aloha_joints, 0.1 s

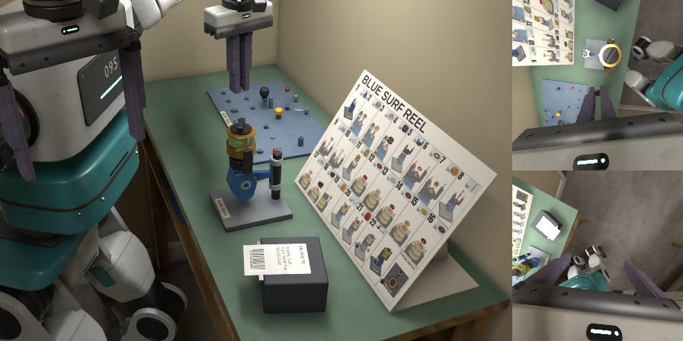R joints 164 61 -110 115 143 -115 100, 243 -279 405, 0 0 -100, -63 -78 0, 128. L joints 113 59 -81 128 117 -105 30, 313 228 258, 0 1 -100, -69 -72 -1, 12. Torso joints 318. Base. Camera 552 -786 757, -16 81 -56, 98 20 1
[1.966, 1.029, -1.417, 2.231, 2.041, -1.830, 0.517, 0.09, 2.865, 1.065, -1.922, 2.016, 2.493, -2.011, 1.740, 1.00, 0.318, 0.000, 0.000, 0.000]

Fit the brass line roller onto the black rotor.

[1.943, 0.838, -1.426, 2.152, 2.014, -1.777, 0.521, 0.00, 2.864, 1.065, -1.922, 2.016, 2.492, -2.010, 1.739, 1.00, 0.318, 0.000, 0.000, 0.000]
